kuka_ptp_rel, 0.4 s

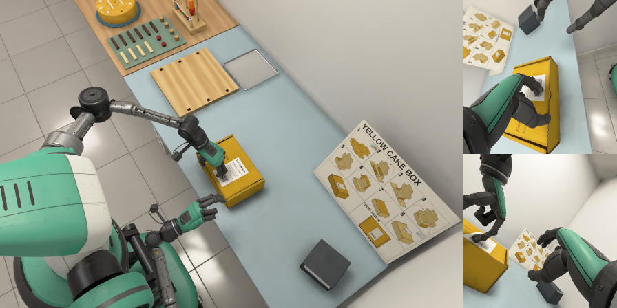R joints 17 31 -65 132 -73 -79 68, 429 -59 915, 84 -18 -51, 52 3 85, 62, tips 15 8 124, 24 85 125, 7 85 125, -10 40 66, -22 39 60. L joints 84 50 -81 104 84 -59 -11, 504 98 856, -4 11 -99, -45 89 12, 52, tips 15 -13 125, 24 -80 126, 9 -79 125, -10 -40 66, -22 -39 60. Torso joints 209. Base. Camera 264 -405 1965, 27 40 -88, 83 -56 -1

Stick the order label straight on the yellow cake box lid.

R: PTP_REL {A1 0.02, A2 0.08, A3 0.11, A4 -0.02, A5 0.14, A6 0.06, A7 0.09}
R: GRIP(61.7)
L: PTP_REL {A1 1.58, A2 -3.17, A3 -0.83, A4 -6.71, A5 2.65, A6 -0.05, A7 -3.96}
L: SET_middle({middle_x -1.0, middle_y -0.4, middle_z -0.3})
